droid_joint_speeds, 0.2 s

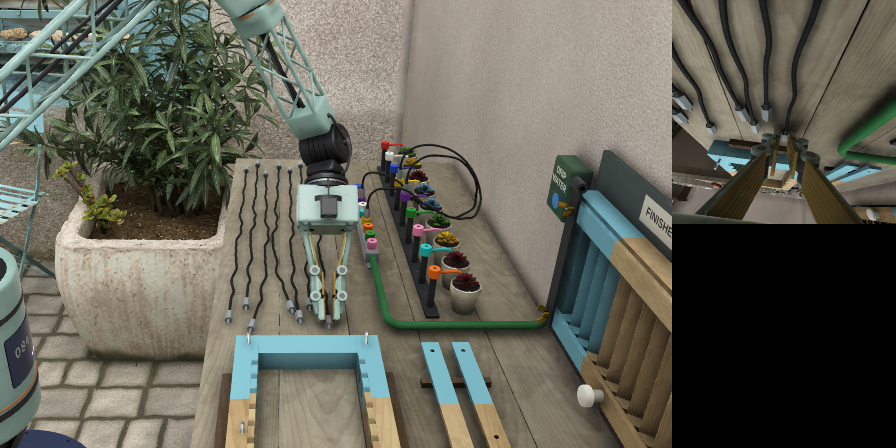R joints -11 43 109 -57 56 -34, 756 -96 28, 1 -71 -71, 100 1 0, 14. Torso joints 38. Base. Camera 659 -1164 756, 9 89 -45, 100 -7 5

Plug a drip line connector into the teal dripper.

[0.01, -0.04, 0.01, 0.01, -0.01, 0.01, 0.96, 0.000, 0.000, 0.000, 0.00]
